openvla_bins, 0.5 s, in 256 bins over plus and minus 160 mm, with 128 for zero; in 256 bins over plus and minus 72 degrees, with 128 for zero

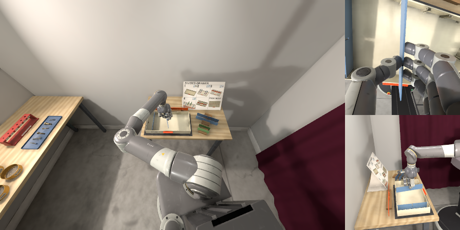R -57 14 1071, 13 55 83, 98 -21 -1, 0, tips 0 -11 175, 30 9 177, 0 9 178, -30 9 177. Base. Camera 977, 0 -61 -79

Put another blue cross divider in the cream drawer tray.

73 129 133 128 138 142 1 128 128 128 128 128 128 128 128 128 128 128 128 128 128 128
